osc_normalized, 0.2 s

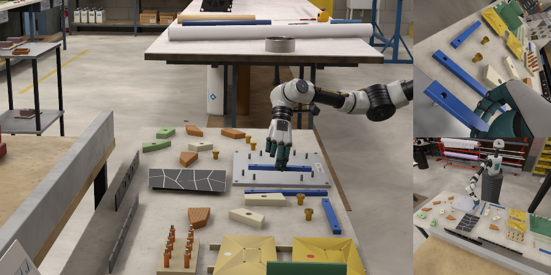R 525 -543 841, 11 -10 -99, 71 71 0, 16, tips 15 31 125, 23 62 126, 5 61 125, -10 43 56, -22 42 51. Base. Camera 2018 761 1473, -65 -71 -27, -74 67 1

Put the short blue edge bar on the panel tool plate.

[0.006, -0.003, -0.017, 0.001, 0.001, 0.007, 0.98, 0.000, 0.000, 0.000, 0.000, 0.000, 0.000, 0.000, 0.000, 0.000, 0.000, 0.000, 0.000, 0.000, 0.000, 0.000, 0.000, 0.000, 0.000]
